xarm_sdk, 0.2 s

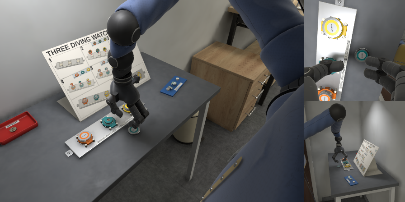R 559 -70 938, 1 0 -100, -99 -13 -1, 44, tips 0 -34 159, 15 32 160, -15 33 160. Base. Camera 109 281 1511, 51 -56 -65, -74 -68 0
arm.set_servo_cartesian([559.4, -69.7, 937.7, -179.7, 0.1, -82.4])
arm.set_gripper_position(248)
arm.move_thumb(0.0, -34.4, 158.7)
arm.move_index(15.2, 32.4, 159.9)
arm.move_middle(-15.2, 32.7, 160.0)
base.move(0.0, 0.0, 0.0)

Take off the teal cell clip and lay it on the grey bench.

arm.set_servo_cartesian([579.2, -59.8, 940.4, -179.8, 0.1, -107.5])
arm.set_gripper_position(250)
arm.move_thumb(0.0, -34.3, 158.7)
arm.move_index(15.2, 32.5, 160.7)
arm.move_middle(-15.2, 32.8, 159.9)
base.move(0.1, 0.0, 0.0)
